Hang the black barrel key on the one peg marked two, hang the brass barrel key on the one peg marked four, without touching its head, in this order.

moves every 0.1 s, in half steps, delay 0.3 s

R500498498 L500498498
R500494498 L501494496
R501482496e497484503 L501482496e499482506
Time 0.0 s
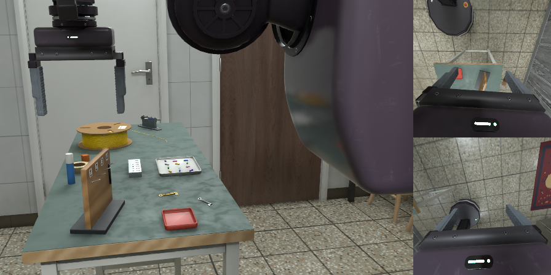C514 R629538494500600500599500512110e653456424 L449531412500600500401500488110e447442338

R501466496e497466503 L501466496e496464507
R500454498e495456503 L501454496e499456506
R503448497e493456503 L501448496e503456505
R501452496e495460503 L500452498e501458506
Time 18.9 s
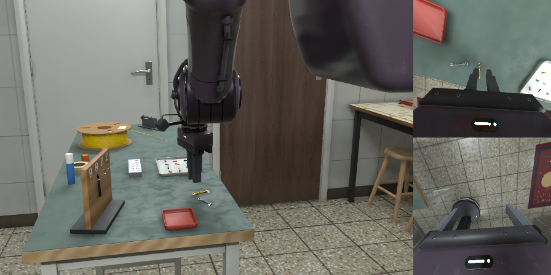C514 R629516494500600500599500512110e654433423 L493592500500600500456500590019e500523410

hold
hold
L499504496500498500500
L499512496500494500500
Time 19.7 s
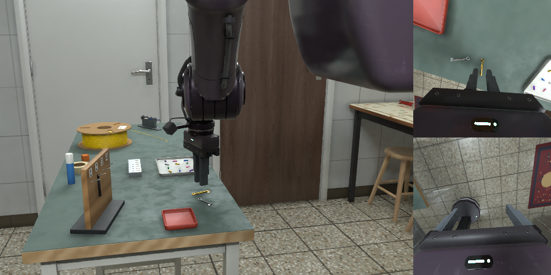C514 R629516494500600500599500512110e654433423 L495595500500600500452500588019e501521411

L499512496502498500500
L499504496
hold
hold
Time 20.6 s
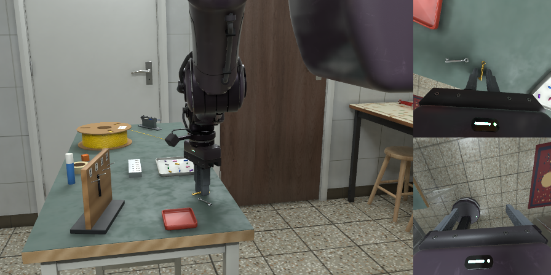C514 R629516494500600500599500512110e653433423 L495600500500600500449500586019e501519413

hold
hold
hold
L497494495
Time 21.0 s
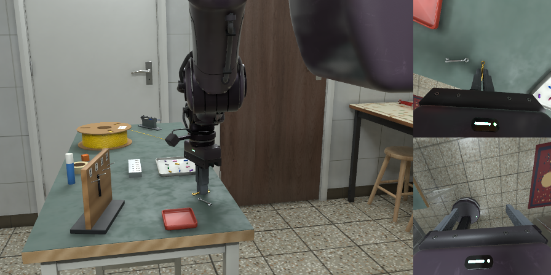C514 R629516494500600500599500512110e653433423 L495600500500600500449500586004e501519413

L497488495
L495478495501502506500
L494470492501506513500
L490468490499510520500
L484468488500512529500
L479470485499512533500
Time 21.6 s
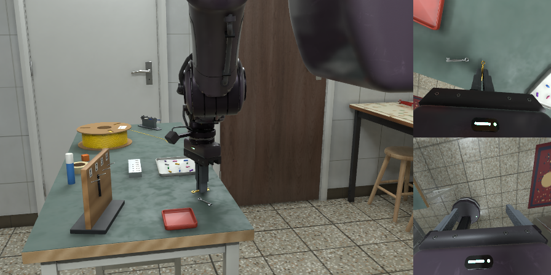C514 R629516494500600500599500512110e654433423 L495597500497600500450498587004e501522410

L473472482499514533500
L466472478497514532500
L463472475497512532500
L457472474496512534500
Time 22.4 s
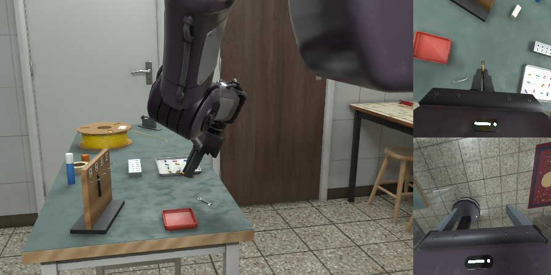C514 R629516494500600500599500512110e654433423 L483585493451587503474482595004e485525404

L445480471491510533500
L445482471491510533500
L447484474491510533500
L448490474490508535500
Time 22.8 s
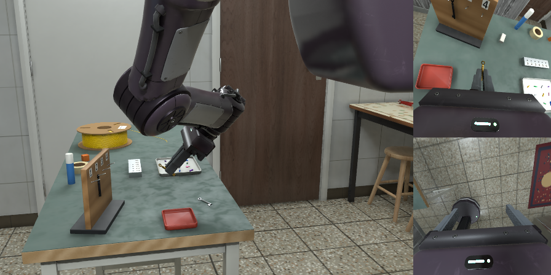C514 R629516494500600500599500512110e654433423 L471580487430572504487482598004e474522403

L450490478490506535500
L451494481490506535500
L456496484489506532500
L462498487489504530500
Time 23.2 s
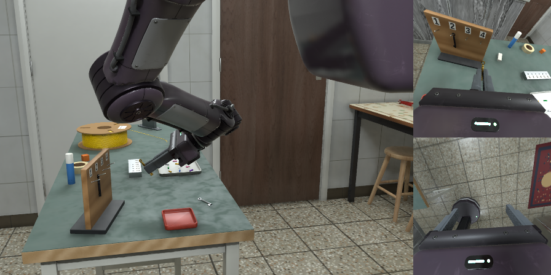C514 R629516494500600500599500512110e653433423 L460578481414551505498488599004e467517404

L469500491492504527500
L479502493494504519500
L486500497495502511500
hold
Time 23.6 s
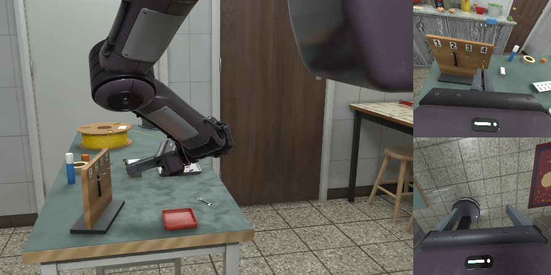C514 R629516494500600500599500512110e653433423 L450577478404529505504497600004e468515407

L498500498500500502500
hold
hold
hold
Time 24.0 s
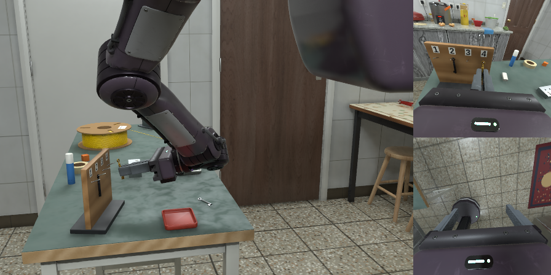C514 R629516494500600500599500512110e654433423 L448578478402521505506500600004e469515407

hold
L501498496
hold
hold
hold
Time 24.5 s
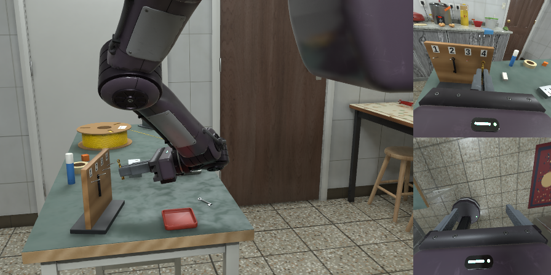C514 R629516494500600500599500512110e654433423 L448578478402521505506500600004e469515407

L498500498
L494500499
L492502498
L488502499
L484504498
L482504498
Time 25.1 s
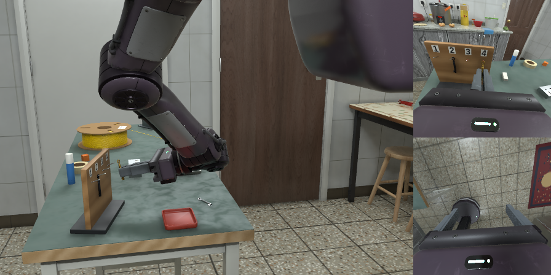C514 R629516494500600500599500512110e653433423 L447578478402521505505500600004e469515407

L482504498
L486504499
L490502498
L495500497
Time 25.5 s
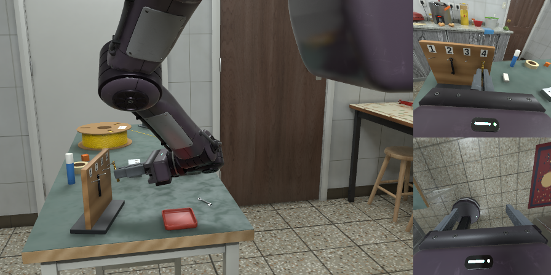C514 R629516494500600500599500512110e653433423 L444580479402521505505500600004e469516407

hold
hold
hold
L500498498500500500512
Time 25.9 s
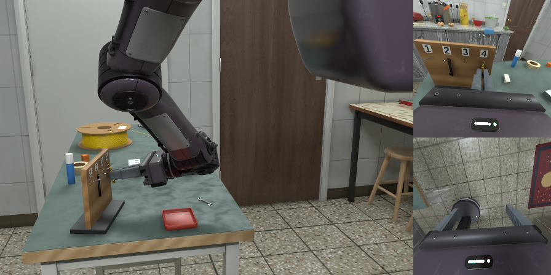C514 R629516494500600500599500512110e653433423 L442580479402521505505500600004e469516407

hold
hold
hold
hold
hold
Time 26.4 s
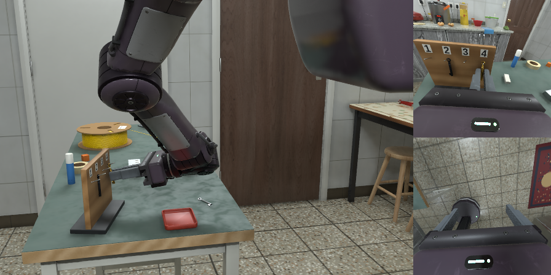C514 R629516494500600500599500512110e653433423 L442580479402521505505500600016e469516407

L503498497
L509498496
L524492495
L542484495
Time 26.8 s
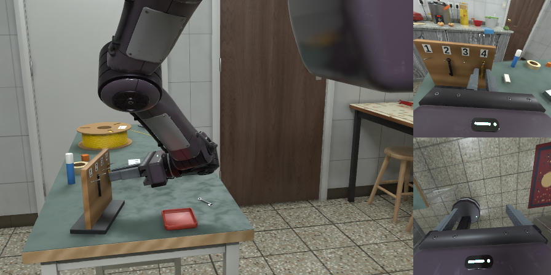C514 R629516494500600500599500512110e653433423 L443580479402521505505500600016e469516407

L559476495
L569468493
L561468493
L543476493
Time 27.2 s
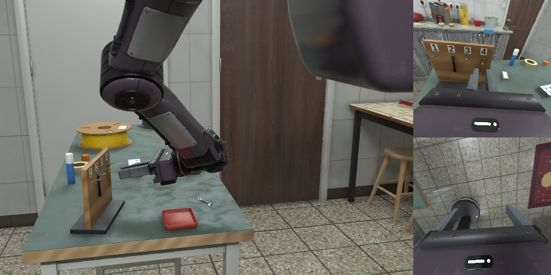C514 R629516494500600500599500512110e653433423 L452578478402521506506500600016e471515408

L524486495
L509494498
hold
hold
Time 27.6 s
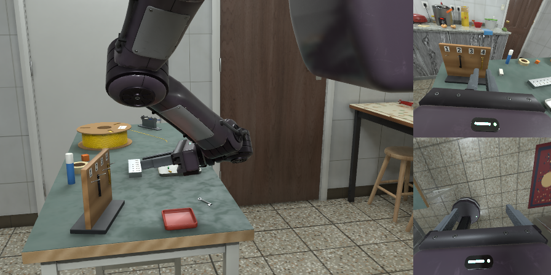C514 R629516494500600500599500512110e653433423 L462572477402521506506500600016e472514410

hold
hold
hold
hold
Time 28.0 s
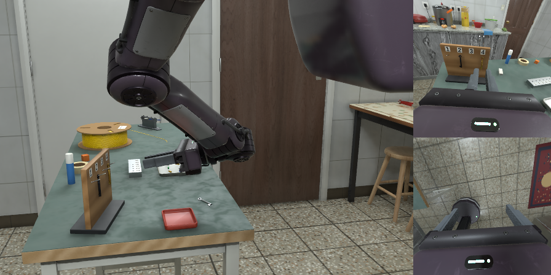C514 R629516494500600500599500512110e653433423 L462572478402521505506500600016e472514410

hold
hold
hold
hold
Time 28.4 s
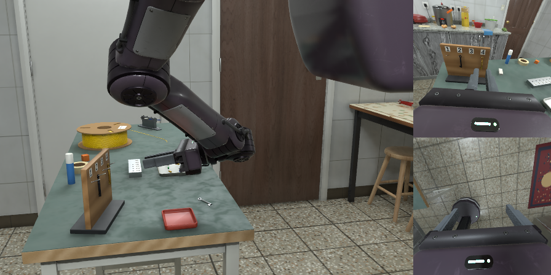C514 R629516494500600500599500512110e653433423 L462572478402521505506500600016e472514410

done
